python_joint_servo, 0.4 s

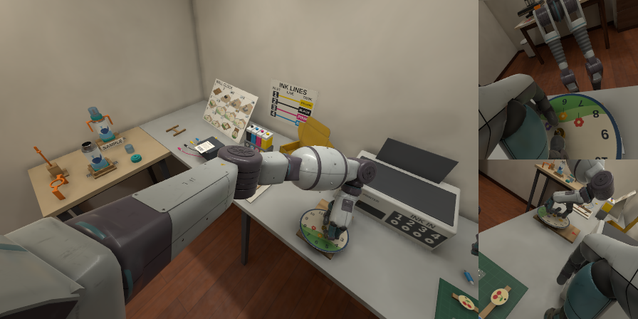R joints 95 65 -102 63 136 -75 -92, 654 -559 137, -11 4 -99, 18 98 2, 27, tips 22 25 153, 22 90 155, 9 54 93. L joints 83 0 -91 53 102 -100 -115, 625 -124 40, -2 13 -99, 99 13 0, 8, tips 24 -38 133, 26 -79 135, 9 -55 92. Torso joints 533. Base. Camera 151 32 718, 69 29 -66, 39 -92 0
right.servo_j([1.661, 1.130, -1.772, 1.096, 2.369, -1.314, -1.614])
right.gripper.move(0.027)
right.move_thumb(0.022, 0.025, 0.153)
right.move_index(0.022, 0.090, 0.155)
right.move_middle(0.009, 0.054, 0.093)
left.servo_j([1.448, -0.002, -1.580, 0.933, 1.785, -1.751, -2.010])
left.gripper.move(0.008)
left.move_thumb(0.024, -0.038, 0.133)
left.move_index(0.026, -0.079, 0.135)
left.move_middle(0.009, -0.055, 0.092)
torso.move(0.533)
base.move(0.000, 0.000, 0.000)

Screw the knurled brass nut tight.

right.servo_j([1.662, 1.130, -1.772, 1.095, 2.369, -1.314, -1.615])
left.servo_j([1.369, 0.242, -1.454, 1.209, 1.814, -1.285, -1.245])
left.gripper.move(0.007)
left.move_index(0.026, -0.078, 0.135)
left.move_middle(0.008, -0.054, 0.092)
